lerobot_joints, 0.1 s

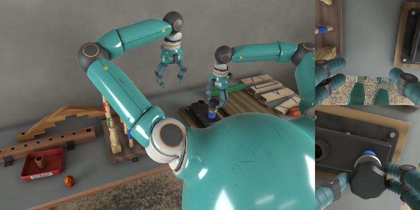R joints 129 55 -83 109 -74 85 52, 455 -62 153, 0 0 -100, -88 -48 0, 43, tips 0 -31 145, 12 28 146, -12 30 147. L joints 145 73 -83 109 -58 98 -7, 432 157 293, 1 -1 -100, 24 -97 1, 54, tips 0 36 145, 12 -35 146, -12 -35 147. Torso joints 366. Base. Camera -301 308 742, 79 -10 -61, -13 -99 0
{"right_j1.pos": 129.0, "right_j2.pos": 55.2, "right_j3.pos": -83.2, "right_j4.pos": 108.8, "right_j5.pos": -74.0, "right_j6.pos": 85.4, "right_j7.pos": 52.2, "right_grip.pos": 34, "right_thumb_x.pos": 0.0, "right_thumb_y.pos": -30.6, "right_thumb_z.pos": 145.0, "right_index_x.pos": 11.5, "right_index_y.pos": 28.2, "right_index_z.pos": 146.2, "right_middle_x.pos": -11.5, "right_middle_y.pos": 30.3, "right_middle_z.pos": 146.5, "left_j1.pos": 144.7, "left_j2.pos": 73.3, "left_j3.pos": -82.8, "left_j4.pos": 109.3, "left_j5.pos": -58.4, "left_j6.pos": 97.6, "left_j7.pos": -7.0, "left_grip.pos": 43, "left_thumb_x.pos": 0.0, "left_thumb_y.pos": 36.2, "left_thumb_z.pos": 145.5, "left_index_x.pos": 11.5, "left_index_y.pos": -34.7, "left_index_z.pos": 146.1, "left_middle_x.pos": -11.5, "left_middle_y.pos": -35.2, "left_middle_z.pos": 146.6, "t1.pos": 365.9, "forward.pos": 0.0, "left.pos": 0.0, "turn_left.pos": 0.0}

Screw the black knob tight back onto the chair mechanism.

{"right_j1.pos": 129.2, "right_j2.pos": 55.3, "right_j3.pos": -82.9, "right_j4.pos": 108.7, "right_j5.pos": -73.6, "right_j6.pos": 85.8, "right_j7.pos": 51.1, "right_grip.pos": 45, "right_thumb_x.pos": 0.0, "right_thumb_y.pos": -40.6, "right_thumb_z.pos": 145.0, "right_index_x.pos": 11.5, "right_index_y.pos": 39.2, "right_index_z.pos": 146.2, "right_middle_x.pos": -11.5, "right_middle_y.pos": 40.3, "right_middle_z.pos": 146.5, "left_j1.pos": 144.7, "left_j2.pos": 73.3, "left_j3.pos": -82.7, "left_j4.pos": 109.3, "left_j5.pos": -58.4, "left_j6.pos": 97.6, "left_j7.pos": -7.0, "left_grip.pos": 44, "left_thumb_x.pos": 0.0, "left_thumb_y.pos": 37.0, "left_thumb_z.pos": 145.5, "left_index_x.pos": 11.5, "left_index_y.pos": -35.1, "left_index_z.pos": 146.1, "left_middle_x.pos": -11.5, "left_middle_y.pos": -35.5, "left_middle_z.pos": 146.7, "t1.pos": 365.9, "forward.pos": 0.1, "left.pos": 0.0, "turn_left.pos": 0.0}
